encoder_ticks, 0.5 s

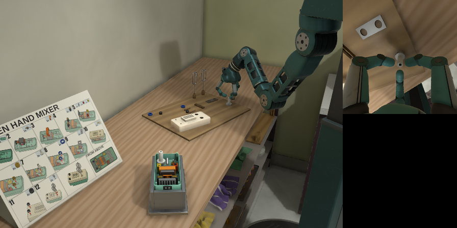R joints 14 26 103 32 -100 140, 528 -54 52, 0 0 -100, -77 -64 0, 26, tips 0 -21 137, 18 11 136, -18 11 137. Torso joints 625. Base. Camera -552 998 702, 75 -49 -45, -55 -84 -1
2209,2341,3218,2411,905,3641,26,0,-21,137,18,11,136,-18,11,137,625,0,0,2048

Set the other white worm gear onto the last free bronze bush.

2209,2314,3185,2406,957,3610,26,0,-20,136,18,11,136,-17,11,136,625,0,0,2048
